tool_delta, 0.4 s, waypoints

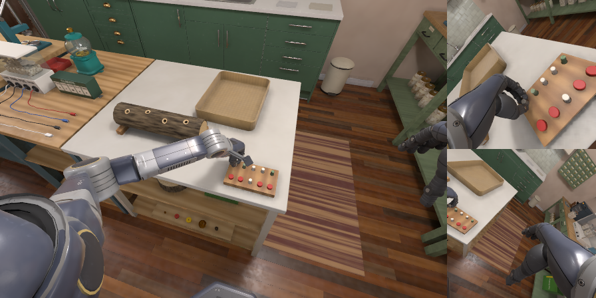R 349 306 206, 0 100 0, 27 0 96, 96, tips 15 -12 123, 21 106 124, 4 106 125, -13 107 122, -28 104 102. L 44 629 464, 0 100 1, -55 0 -84, 5, tips 15 -36 125, 24 -58 126, 6 -56 125, -10 -40 66, -22 -40 59. Camera 670, 0 76 64, 100 0 0

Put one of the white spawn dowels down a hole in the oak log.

R500500500500500500500 L492500471500500500495t501487497i499504498m500506499r500500496l501500497
